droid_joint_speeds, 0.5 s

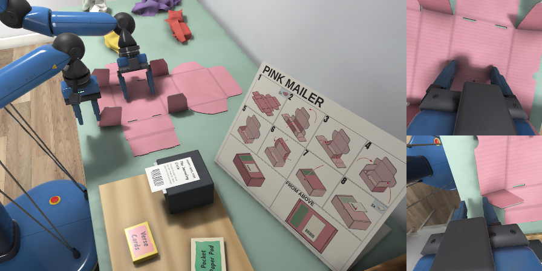R joints -21 -12 113 0 -102 -69, 337 -114 60, 0 0 -100, 100 0 0, 39. L joints -12 15 70 30 -80 -82, 509 10 20, 0 -51 -86, -100 0 0, 80. Torso joints 773. Base. Camera 380 -967 713, 25 69 -68, 94 -35 0

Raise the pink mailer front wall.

[0.08, 0.19, -0.05, 0.00, -0.15, -0.08, 0.57, 0.00, 0.00, 0.00, 0.00, 0.00, 0.00, 0.15, 0.000, 0.000, 0.000, 0.000]
